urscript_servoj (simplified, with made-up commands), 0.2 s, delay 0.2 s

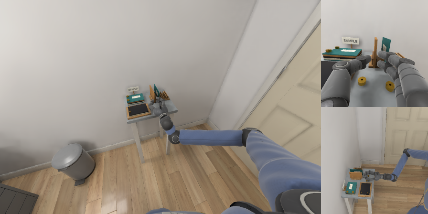R joints 48 40 -86 119 60 -45 117, 836 -66 60, 98 19 -1, 19 -98 1, 16, tips 0 -20 176, 15 18 178, -15 18 178. Torso joints 563. Base. Camera 139 -16 588, 75 -10 -65, -13 -99 0
servoj([0.8381, 0.6952, -1.5061, 2.0760, 1.0398, -0.7811, 2.0410])
rq_move(228)
set_thumb([0.000, -0.020, 0.176])
set_index([0.015, 0.018, 0.178])
set_middle([-0.015, 0.018, 0.178])
set_torso([0.563])
set_base([0.000, 0.000, 0.0000])

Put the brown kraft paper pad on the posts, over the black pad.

servoj([0.8390, 0.6913, -1.5045, 2.0714, 1.0417, -0.7798, 2.0370])
rq_move(229)
set_base([0.000, 0.000, -0.0001])
